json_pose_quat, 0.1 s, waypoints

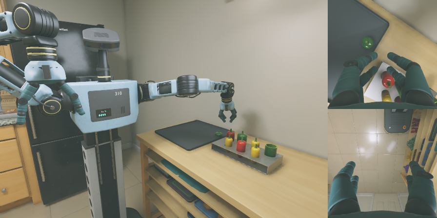R 381 -250 1219, 0 0 -100, 0 100 0, 112, tips 19 -66 131, 19 66 131, -19 66 131, -19 -66 131. L 322 668 1014, -10 35 -93, 88 47 8, 20, tips 18 18 131, 19 -18 131, -19 -18 131, -19 18 131. Base. Camera 906 -276 1330, -78 58 -23, 60 80 -1
{"right": {"position": [0.381, -0.250, 1.219], "rotation": [0.001, 0.000, -1.000, -0.001], "gripper": 0.112, "thumb": [0.019, -0.066, 0.131], "index": [0.019, 0.066, 0.131], "middle": [-0.019, 0.066, 0.131], "ring": [-0.019, -0.066, 0.131]}, "left": {"position": [0.322, 0.668, 1.014], "rotation": [0.131, -0.497, -0.848, -0.127], "gripper": 0.020, "thumb": [0.018, 0.018, 0.131], "index": [0.019, -0.018, 0.131], "middle": [-0.019, -0.018, 0.131], "ring": [-0.019, 0.018, 0.131]}, "base": [0.000, 0.000, 0.000]}

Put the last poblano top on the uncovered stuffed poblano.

{"right": {"position": [0.382, -0.250, 1.219], "rotation": [0.000, 0.000, -1.000, -0.001]}, "left": {"position": [0.265, 0.700, 1.003], "rotation": [0.187, -0.557, -0.795, -0.149], "thumb": [0.018, 0.017, 0.131], "ring": [-0.019, 0.017, 0.131]}}
